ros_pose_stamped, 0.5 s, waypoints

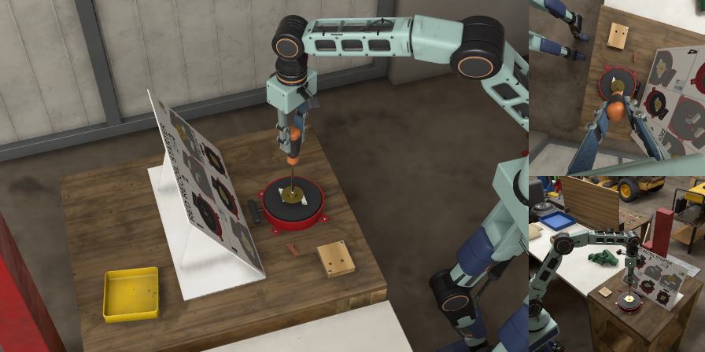R 564 -216 234, 0 0 -100, 86 51 0, 32. Base. Camera 886 922 1434, -14 -65 -75, -97 26 -4
pose: {position: {x: 0.5638, y: -0.2162, z: 0.2339}, orientation: {x: 0.497, y: 0.868, z: 0.001, w: 0.001}}
gripper: {position: 0.0319}
base: {forward: 0.0000, left: 0.0000, turn_left: 0.000}

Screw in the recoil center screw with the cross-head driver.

pose: {position: {x: 0.5615, y: -0.2143, z: 0.2299}, orientation: {x: 0.692, y: 0.722, z: 0.002, w: -0.003}}
gripper: {position: 0.0233}
base: {forward: -0.0002, left: -0.0001, turn_left: 0.000}
